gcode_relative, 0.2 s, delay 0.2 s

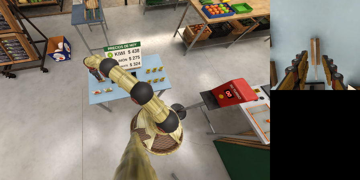R 619 509 90, 0 0 -100, 100 6 0, 32. Camera 37 191 1011, 37 -6 -93, -16 -99 1

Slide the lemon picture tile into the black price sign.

G91 G1 X0.0 Y0.0 Z0.0 A0.0 B0.0 C0.0 S0.3
